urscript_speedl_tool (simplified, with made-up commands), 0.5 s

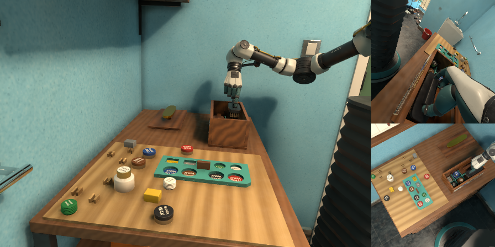R 233 263 1103, -1 100 0, -13 0 -99, 50, tips 15 3 124, 15 93 125, 6 45 63, -10 43 56, -22 42 51. Base. Camera 395, 2 32 95, 100 -5 0

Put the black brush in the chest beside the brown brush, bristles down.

speedl(in_tool([0.000, -0.001, 0.104, 0.00, 0.00, 0.00]), a=5)
rq_move(161)
set_thumb([0.000, 0.000, 0.000])
set_index([0.000, 0.000, 0.000])
set_middle([0.000, 0.000, 0.000])
set_ring([0.000, 0.000, 0.000])
set_little([0.000, 0.000, 0.000])
set_base([0.000, 0.000, 0.000])
